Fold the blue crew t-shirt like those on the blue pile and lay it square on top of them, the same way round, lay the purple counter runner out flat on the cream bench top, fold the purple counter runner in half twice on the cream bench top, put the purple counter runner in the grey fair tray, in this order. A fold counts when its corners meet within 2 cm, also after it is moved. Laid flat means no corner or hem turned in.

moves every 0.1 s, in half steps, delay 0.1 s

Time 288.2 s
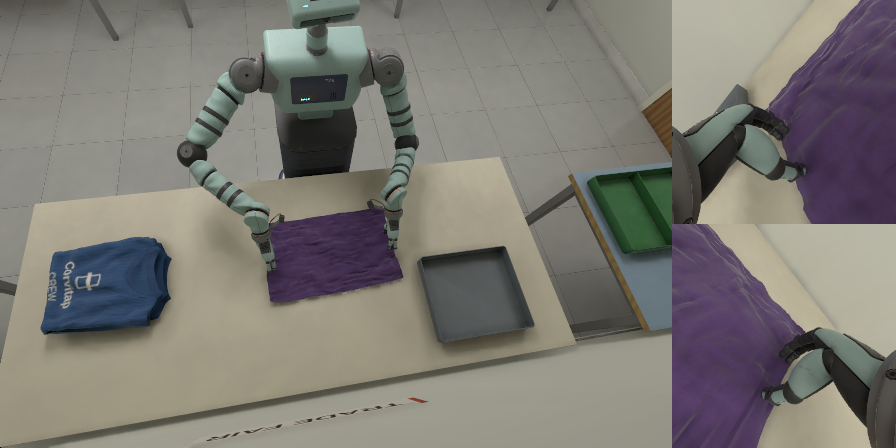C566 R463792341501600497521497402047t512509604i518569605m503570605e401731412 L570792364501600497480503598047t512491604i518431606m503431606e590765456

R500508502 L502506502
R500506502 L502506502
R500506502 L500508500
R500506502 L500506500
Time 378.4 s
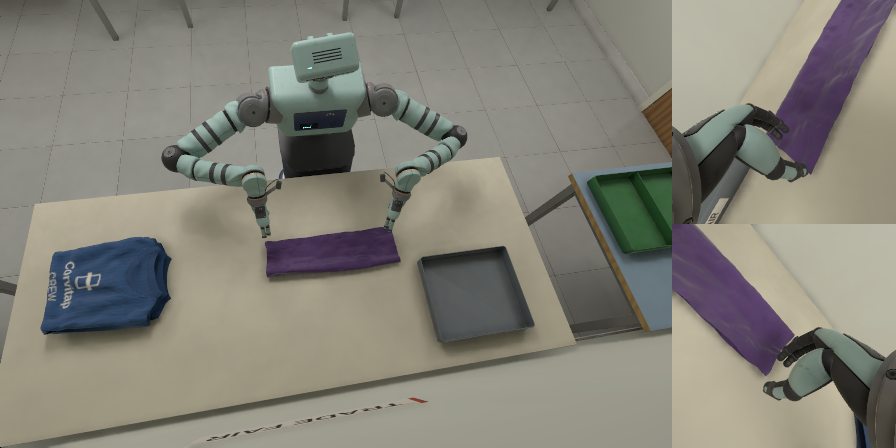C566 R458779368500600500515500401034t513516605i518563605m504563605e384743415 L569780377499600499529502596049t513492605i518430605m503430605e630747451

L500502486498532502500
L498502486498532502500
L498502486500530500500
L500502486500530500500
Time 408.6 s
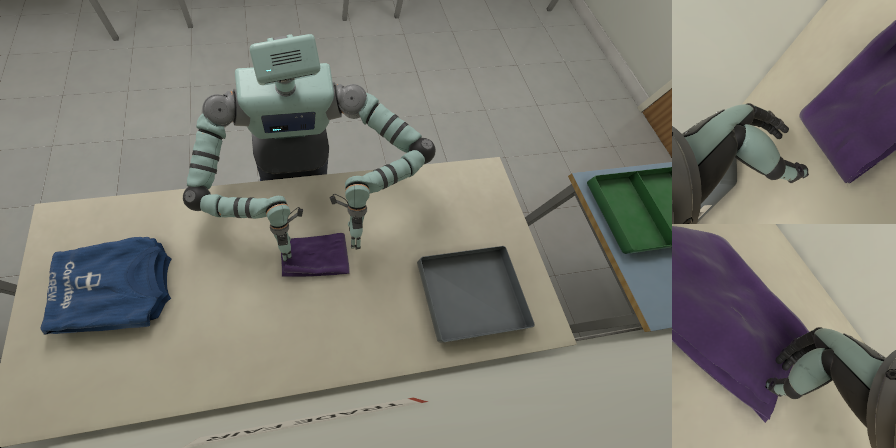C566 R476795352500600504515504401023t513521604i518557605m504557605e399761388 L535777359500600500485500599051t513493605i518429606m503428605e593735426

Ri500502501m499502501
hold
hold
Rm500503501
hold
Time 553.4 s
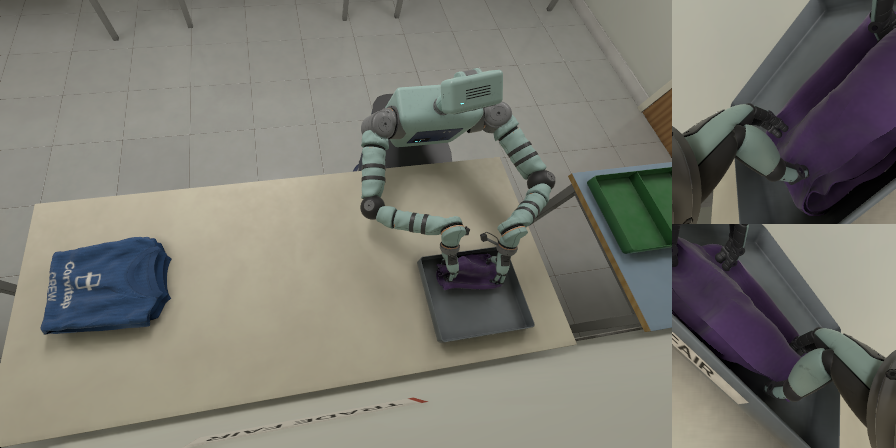C566 R623793335499600501521501402037t513516604i518564605m504566605e554771389 L666793334499600503490497599055t513494604i518426606m504427606e712758413

R498486502t500494500i500505500m500504500 L500488500
R498484500502500500500t500497500i500502500m500501500 L500486498t500498500m500502500
R500480498t500496500i500503500m500503500 L500480496t500494500i500502500
R500476498i500502500 L500476494502500500500t500485499i499508500m500505500
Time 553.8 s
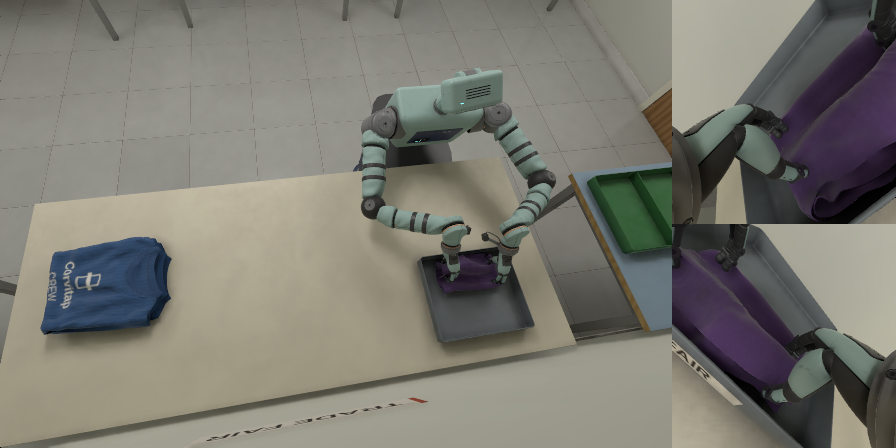C566 R623791335499600502521502402045t513510605i518568605m504569605e554769388 L666791334500600503490497599052t513493605i518428606m504428605e712757413

R498474496502500500500 L500476492t500499500i500503500m500502500
R498476494 L500478490t500493499i500505499m500504499
R500480490 L502482488502502500500t500505500i500499500m500501500
R500484486t500501500i500499500 L502484486t500503500i500499500m500501500
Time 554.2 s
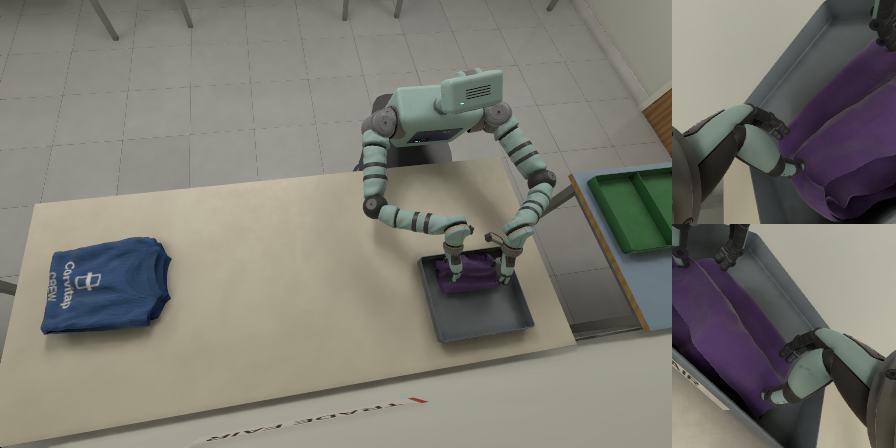C566 R623786333499600503521503402049t513508605i518570605m503570605e556766387 L666786331499600504490496599039t513485604i518434605m504433605e709754411

R500488482502500500500m500499500 L504486482i500499500
R500490478502498500500m500500501 L504488480t500501500i500501500m500501500
R502490478t500505500i500497500m500498500 L502488480500502500500t500499500
R502490480500498500500t500501500i500499500m500499500 L502490482i500501500m500501500
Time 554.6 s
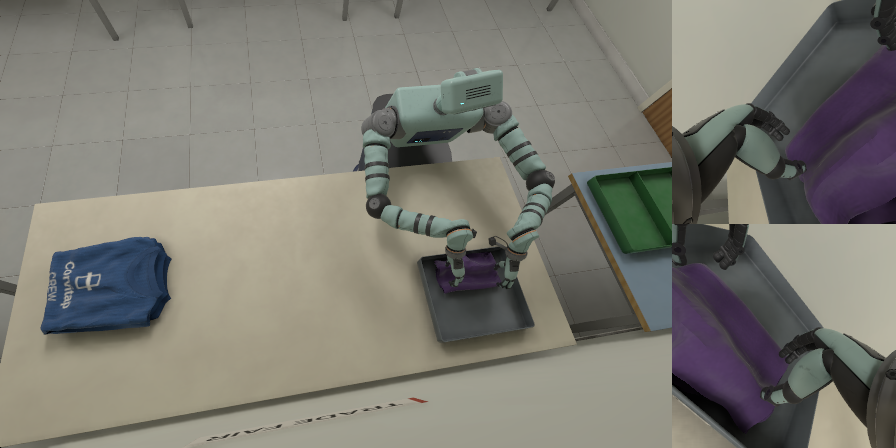C566 R623784329499600505521505402048t513509605i518569605m503570605e558764386 L667784327499600505491495599042t513488604i518433605m504433605e707753410

R500490484 L502490486t500495500i500503500
R498492490500500500500 L502492490500500500500t500499500i500501500
R498496496
Li500499500
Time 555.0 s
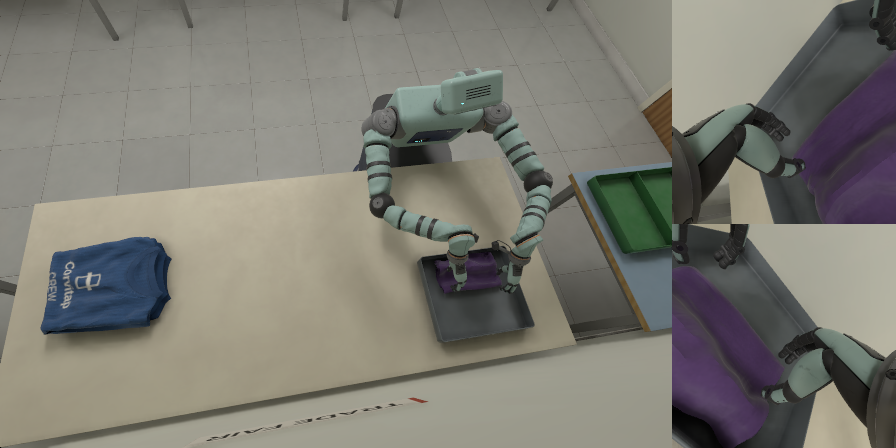C566 R624783325499600505522505403046t513510605i518568605m503569605e561761386 L668783323499600506492494599038t513486604i518435605m504434605e703751408

Lt500501500
hold
hold
hold
R500496504 L500496502
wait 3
R500498500t500494500i500506500m500505500 L500498502t500503500i500497500m500498500
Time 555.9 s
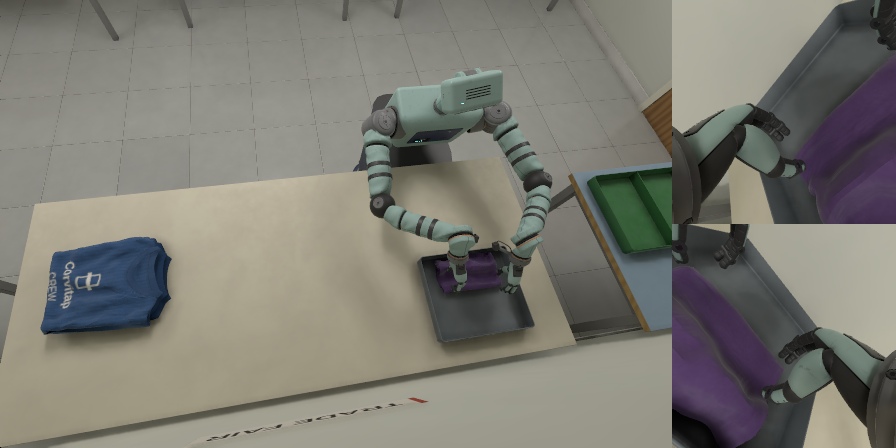C566 R624783325499600505522505403046t513510604i518568605m503569605e561761386 L668783323499600505492495600040t513487604i518435605m504434605e703751408

R500502498t500491500i500509500m500509500 L500502502
R500506494t500492500i500508500 L500508502i500498500
R498508490498500500500m500504500 L500512502
R500510490 L500512500
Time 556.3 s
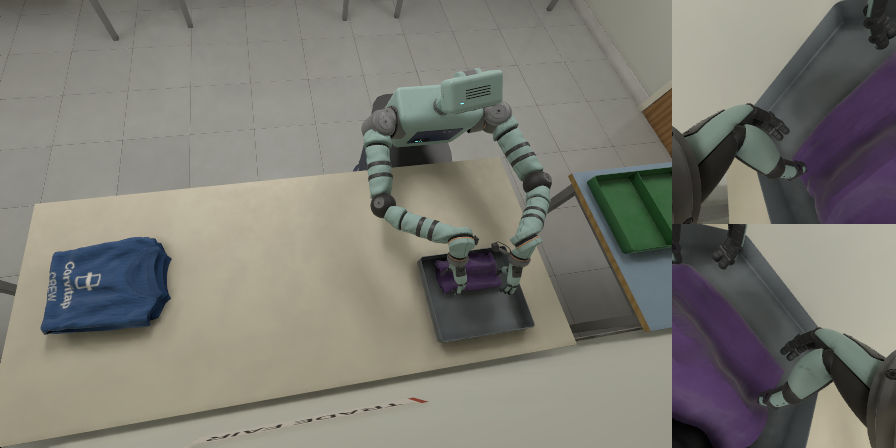C566 R624784323499600505522505403063t512502605i518577605m503577605e562762386 L668785323499600506492494600045t513489604i518432605m504432605e703753408

R500512490 L500512500
R500510490 L502512502
R498510492498500500500 L502514502
R500512496 L502514502
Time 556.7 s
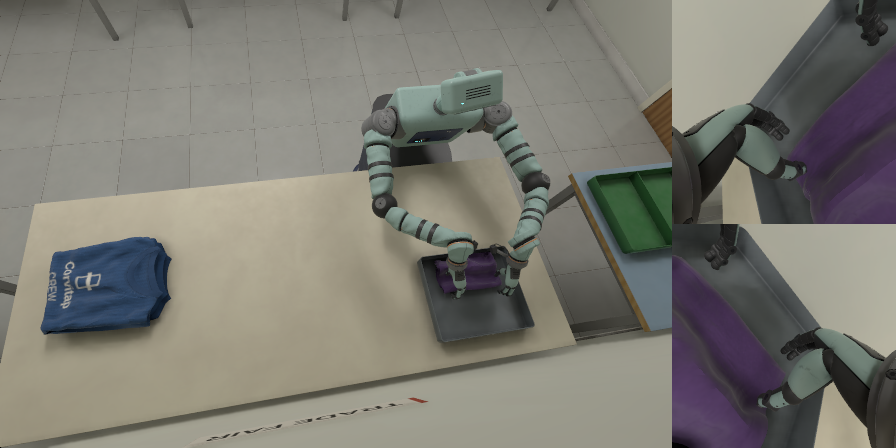C566 R624788320499600504522504403064t512501605i518577605m503578605e563762386 L668788322499600505492494600045t513489604i518432605m504432605e703754408

R500514498 L500512502
R500514498 L498512502498500500500
R498516500 L498512504
R498516502 L500512504
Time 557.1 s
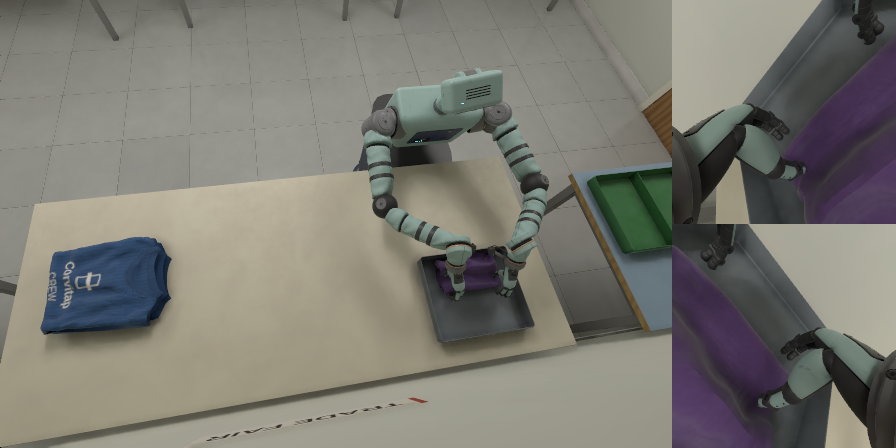C566 R624792319499600504522504403064t512501605i518577605m503578605e563764387 L668792322499600505492495600045t513489604i518432605m504432605e703756408

R500514504 L500512504
R498510504 L498510504
R498506504t500502500i500498500m500498500 L498504502t500499500
R498502504t500506500i500497500 L500500504t500495500i500503500m500501500
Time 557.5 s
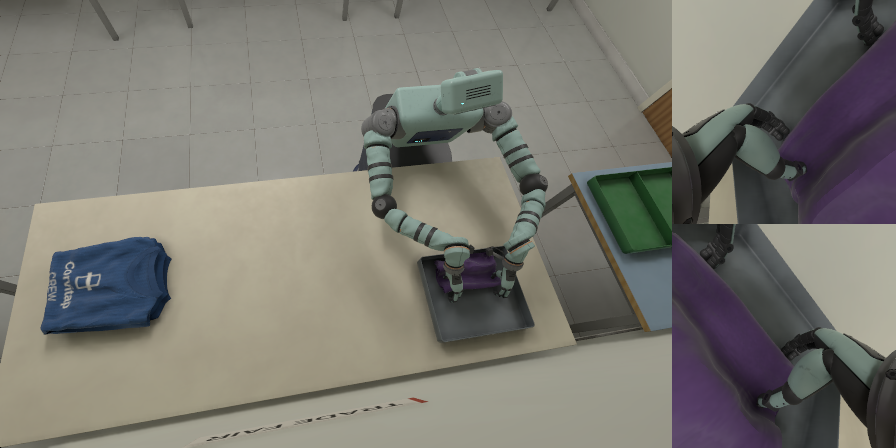C566 R624795319499600504522504403063t513502605i518577605m503577605e563765387 L668795322499600505492495600045t513489604i518432605m504432605e703758409

R498500506t500502500i500498500 Lt500498500i500502500m500502500
R498498508t500503500i500498500m500499500 L500496506t500495500i500503500
R498498506t500510500i500494500m500496500 Lt501489499i500506499m500504500
R498498506t500503500i500497500m500496500 L498498506t500499500i500501500m500500501
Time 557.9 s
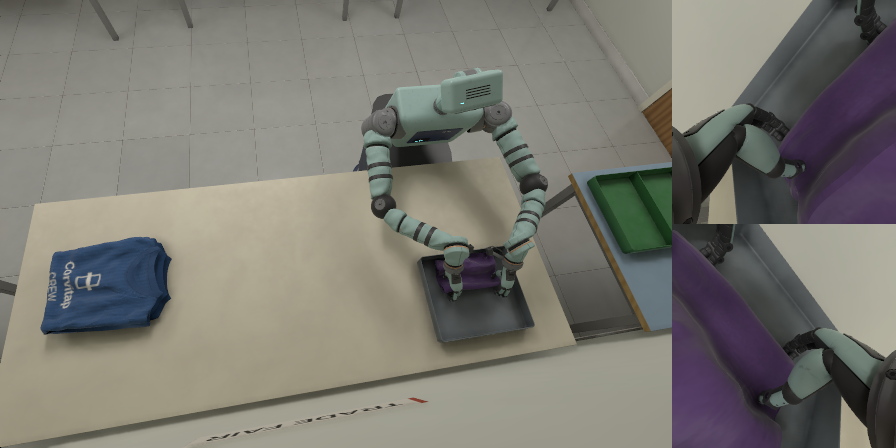C566 R624795320499600504522504403056t513506605i518573605m503575605e562766387 L669795323499600505492495600036t513484604i518436605m504434605e704758409

R498498508t500506500i500496500 L498498506502500500500t500494499i500505500m500503500
R498498508t500501500m500498500 L500496506t500502500i500500501
R498498506t500503500 Lt500501500i500501500m500503500
R498498506500500500500t501510499i500493499m500496499 L500496506t500499500i500502500m500501500
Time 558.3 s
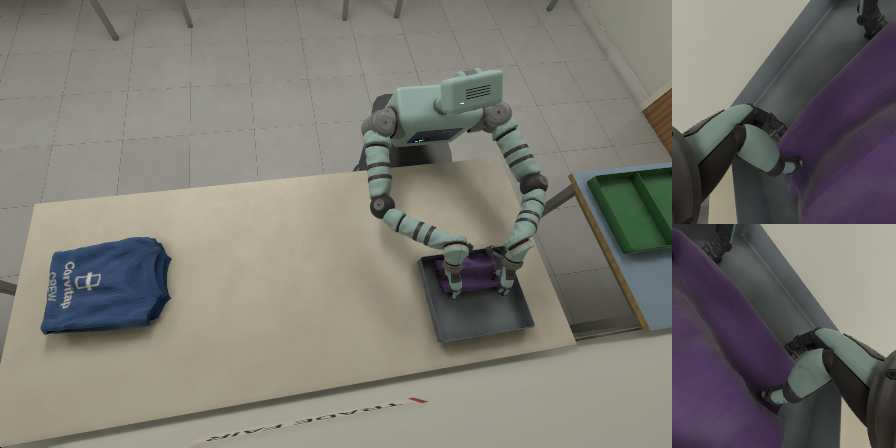C566 R624795321499600504522504403048t513510604i518569605m504571605e562766387 L668795323499600506492494599032t513482604i518438606m504437605e704758409

R498498508t500503500i500496500m500495500 Lt500499500m500502500
R498498508m500495500 L498498506t500498500i500503500m500501500
R498498506500500500500t500507499i500495500m500498500 L498498506502500500500t500493499i500506499m500503499
R498498506502500500500t501516497i500489498m500496499 Lt500501500i500501500m500501500
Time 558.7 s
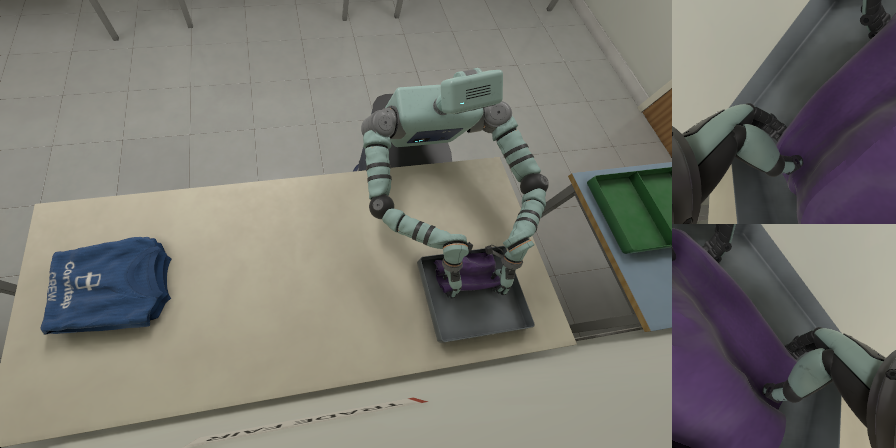C566 R624795322499600504522504403038t513515604i518564605m504566605e561767387 L668795324499600506492494599026t513479604i518442605m504439605e704758409

R498498508t502522495i499485497m500493499 L500496506t500496499i500504499m500502499
Rt502519495i499488497m500492498 Lt501490498i500507498m500504499
R500496506t501513496i500491498m500493499 L498496506502500500500t500499501i500501500m500504500
R498496508502500500500t500505499m500495499 L498496506i500498501m500503501
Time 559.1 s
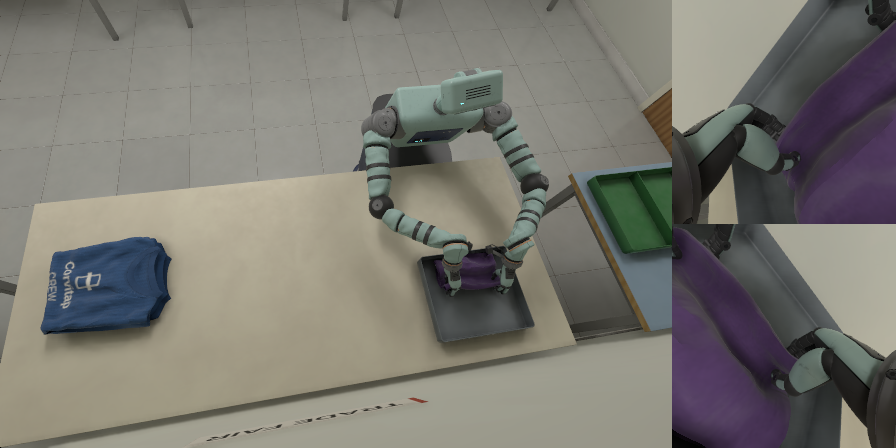C566 R624795323499600505522505403008t514534600i517551603m504559603e561767387 L668795325499600507492493599016t513473603i518448604m504442604e705758409

R498498508t499501501i500497500m500497500 Lt500498500i500502500m500501500
R498498508t499499501 L500498506502500500500t501487496i500510498m500504499
R498498508502500500500t499500501i500497500m500498501 L500498506t502480493i499514496m500506498
R498498506t500501501i500496500 L498496506
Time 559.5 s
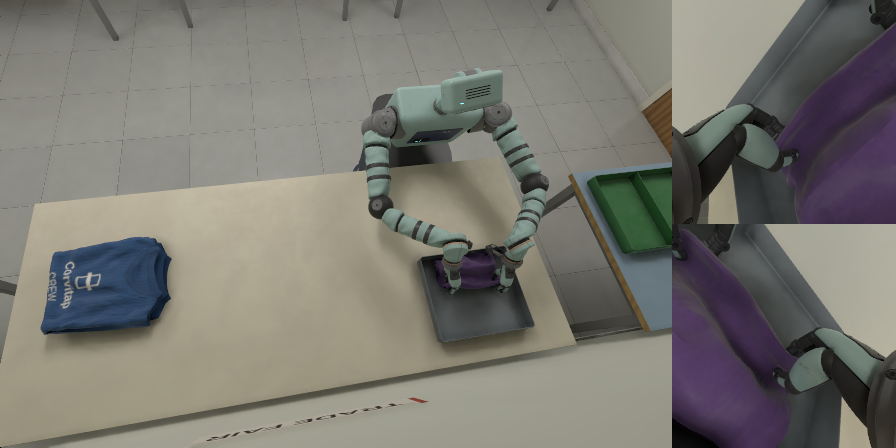C566 R623795324499600506522506403004t514536600i517550603m504555603e560767387 L668795325499600508492491599007t514468602i518452604m504446604e705758409

R498498506502500502500t500503500i500495499m500497500 L498496506502500500500t501488496i500508497m500504499
R498498508t501507498i500492498m500496499 Li500509497
R498500508504500500500t501508497i500490497m500495499 L500496504502500500500t501488495i500510496m500503499
R498500508t501510496i499489496m500495499 L500496506504500500500t501488495i499511496m500504499
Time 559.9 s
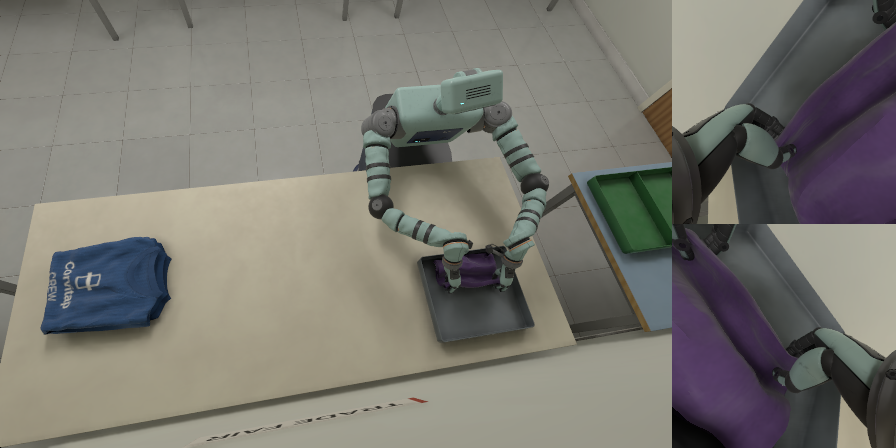C566 R623794325498600508522508403002t514537601i518550604m504552604e560767387 L668795326499600510492490599001t514465602i518452604m504450603e704758409

R498500508504500502500
R498502508506500502500t501511496i499488496m500496499 L500496504502500500500t501487495i499512496
L500496506504500500500t501486494m500504499
R500500506504500500500t502512495m500495498 Li499512495
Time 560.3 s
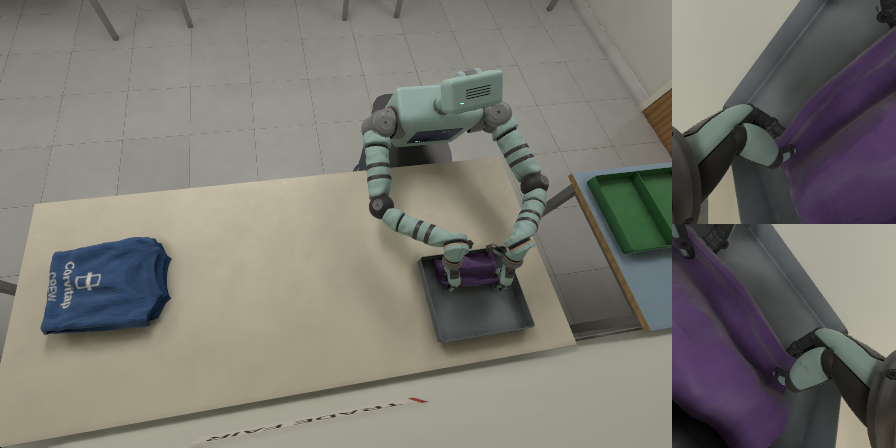C566 R623794325497599511522511403001t513537602i517550605m503551604e561766387 L668795327499599513492487599001t513465602i518453605m504451603e704757409

Ri500487495 Lt502485494i499513495
Ri500486495 L500498502
Lm500504499
Lt502484493
Rt501513494m500495498 Li500514495
Li500514494m500504498
hold
Rm501495498 Lt501483493m500505499
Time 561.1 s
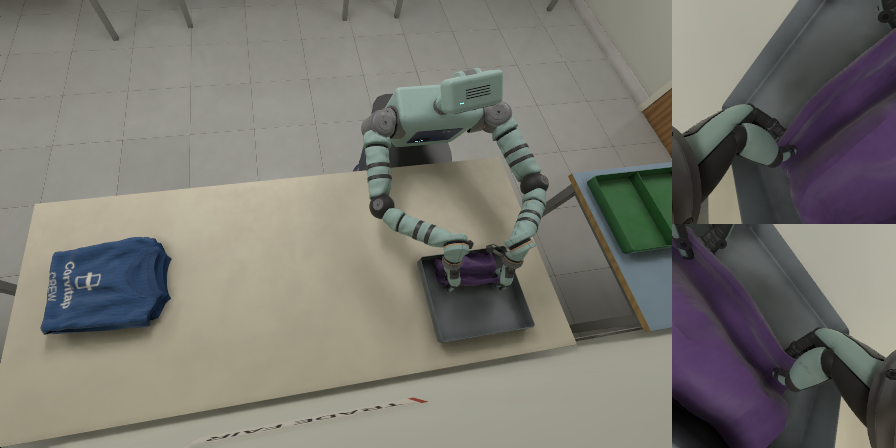C566 R623794326497599512522513403001t514536602i518549605m503550604e561766387 L668795327499599513492487599000t514466603i518454605m503452604e704757409

R500500504 L498496502
R500496502 L500494502
R500492498 L500492500t501482492i498514494m501505498
R502486494502498502500t501514494 L500486498502500500500
R502484492 L500484496i499515494
